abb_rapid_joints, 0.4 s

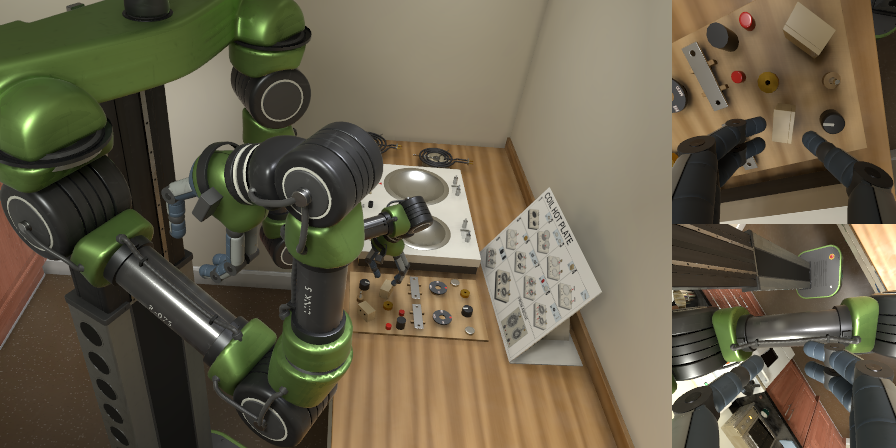R joints -1 61 118 -1 112 1, 304 -213 1597, -47 -1 -88, 88 0 -47, 40, tips 0 -29 145, 12 28 146, -12 28 146. L joints 58 0 92 -29 -112 -59, 239 541 937, 10 1 -99, -99 -9 -10, 36, tips 0 27 145, 12 -26 147, -12 -26 146. Torso joints 825. Base. Camera 689 -590 2049, -38 69 -62, 85 52 6
T_ROB_R: MoveAbsJ [-1.3,61.3,118.4,-0.8,112.5,0.6], vmax, fine, tool0;
T_ROB_R: g_MoveTo 39.8;
T_ROB_R: Set_thumb [0.0,-29.1,145.4];
T_ROB_R: Set_index [11.5,27.9,146.3];
T_ROB_R: Set_middle [-11.5,27.9,146.3];
T_ROB_L: MoveAbsJ [57.7,0.2,92.1,-28.6,-111.9,-58.7], vmax, fine, tool0;
T_ROB_L: g_MoveTo 35.7;
T_ROB_L: Set_thumb [0.0,27.1,145.5];
T_ROB_L: Set_index [11.5,-25.8,146.5];
T_ROB_L: Set_middle [-11.5,-25.6,146.4];
Set_torso [824.9];
Set_base [0.0,0.0,0.0];

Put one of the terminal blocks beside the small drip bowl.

T_ROB_R: g_MoveTo 40.2;
T_ROB_R: Set_thumb [0.0,-28.7,145.5];
T_ROB_R: Set_index [11.5,28.2,146.4];
T_ROB_R: Set_middle [-11.5,28.2,146.4];
T_ROB_L: MoveAbsJ [57.8,1.4,85.8,-27.5,-107.0,-56.1], vmax, fine, tool0;
T_ROB_L: Set_thumb [0.0,26.3,145.4];
T_ROB_L: Set_index [11.5,-25.9,146.5];
T_ROB_L: Set_middle [-11.5,-25.7,146.4];
Set_base [0.0,-0.1,0.0];
